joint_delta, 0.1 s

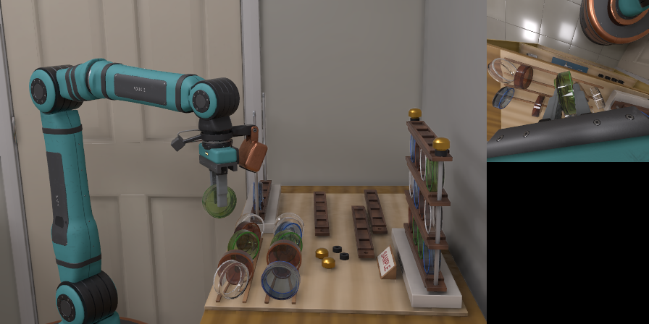R joints 19 -8 102 0 85 -62, 546 -170 155, 1 -1 -100, -68 74 -1, 22. Camera 1047 -1423 560, -32 92 -23, 95 33 -3

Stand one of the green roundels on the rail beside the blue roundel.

R445437532503536390479
